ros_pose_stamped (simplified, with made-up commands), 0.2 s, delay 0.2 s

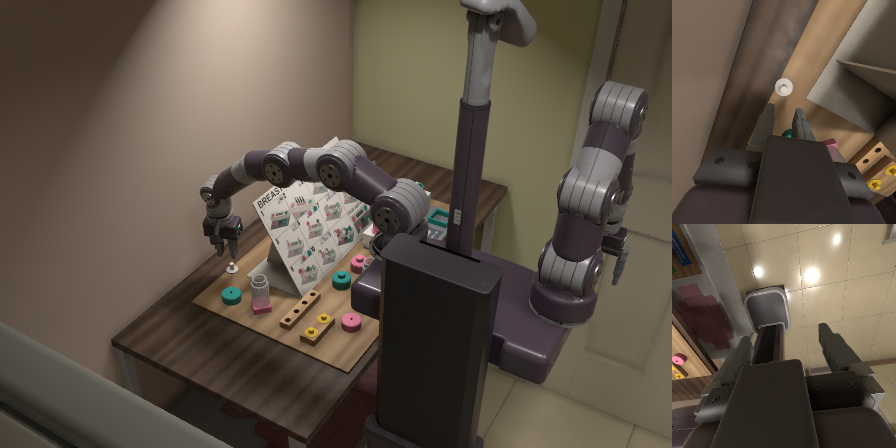R 288 -198 1140, 0 0 -100, 0 -100 0, 94. L 98 729 948, 14 4 -99, 30 -95 1, 28. Base. Camera -1184 -408 2250, 69 42 -58, 52 -85 0
right_pose: {position: {x: 0.2877, y: -0.1978, z: 1.1403}, orientation: {x: -1.000, y: 0.000, z: 0.000, w: 0.000}}
right_gripper: {position: 0.0940}
left_pose: {position: {x: 0.0982, y: 0.7288, z: 0.9484}, orientation: {x: -0.986, y: -0.150, z: -0.070, w: 0.007}}
left_gripper: {position: 0.0280}
base: {forward: 0.0000, left: 0.0000, turn_left: 0.000}

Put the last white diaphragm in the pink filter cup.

right_pose: {position: {x: 0.2879, y: -0.1979, z: 1.1401}, orientation: {x: -1.000, y: 0.000, z: 0.000, w: 0.000}}
left_pose: {position: {x: 0.1195, y: 0.7396, z: 0.9248}, orientation: {x: -0.991, y: -0.111, z: -0.078, w: 0.010}}
base: {forward: 0.0001, left: 0.0000, turn_left: 0.000}
